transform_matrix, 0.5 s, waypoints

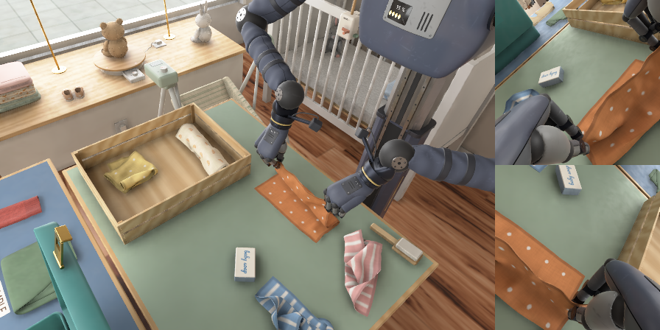R 331 -132 876, -34 1 -94, 94 3 -34, 0, tips 12 41 125, 16 52 126, 7 45 63, -10 43 56, -22 42 51. L 332 73 881, -10 -10 -99, -94 33 6, 0, tips 16 -40 126, 16 -53 126, 6 -45 63, -11 -43 56, -22 -42 51. Base. Camera 872 328 1604, -46 -51 -72, -76 65 3
right matrix: -0.023 0.938 -0.345 0.331 1.000 0.029 0.011 -0.132 0.020 -0.344 -0.939 0.876; gripper: 0.000; thumb: 0.012 0.041 0.125; index: 0.016 0.052 0.126; middle: 0.007 0.045 0.063; ring: -0.010 0.043 0.056; little: -0.022 0.042 0.051
left matrix: -0.322 -0.942 -0.098 0.332 -0.938 0.331 -0.102 0.073 0.129 0.059 -0.990 0.881; gripper: 0.000; thumb: 0.016 -0.040 0.126; index: 0.016 -0.053 0.126; middle: 0.006 -0.045 0.063; ring: -0.011 -0.043 0.056; little: -0.022 -0.042 0.051
base: 0.000 0.000 0.000

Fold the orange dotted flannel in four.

right matrix: -0.025 0.968 -0.249 0.299 1.000 0.028 0.007 -0.131 0.013 -0.248 -0.969 0.884; thumb: 0.018 0.062 0.117; index: 0.021 0.031 0.116; little: -0.021 0.041 0.051
left matrix: -0.322 -0.941 -0.101 0.286 -0.938 0.332 -0.101 0.078 0.129 0.062 -0.990 0.885; thumb: 0.017 -0.065 0.117; index: 0.020 -0.032 0.117
